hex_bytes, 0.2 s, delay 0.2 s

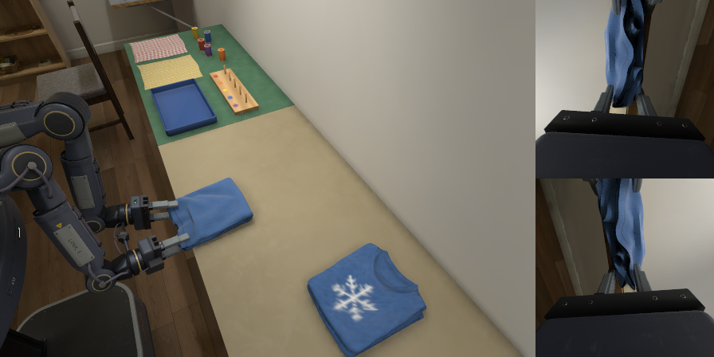R -253 771 434, 81 21 54, 19 -98 9, 31. L -307 770 547, 94 21 28, -19 98 -8, 40. Base. Camera 1559, -1 75 66, 100 2 0

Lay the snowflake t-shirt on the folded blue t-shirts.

800800800800800800E007FE7FE804800800800B93800800800
